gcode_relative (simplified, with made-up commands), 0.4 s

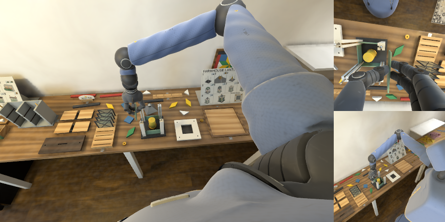R 714 -80 237, 9 4 -99, 27 96 7, 0, tips 0 -10 175, 15 10 177, -15 10 177. Base. Camera 129 -36 903, 58 -26 -77, -40 -91 0

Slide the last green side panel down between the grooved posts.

G91 G1 X-6.2 Y-22.1 Z-3.5 A0.5 B-0.3 C-0.1 S0.0
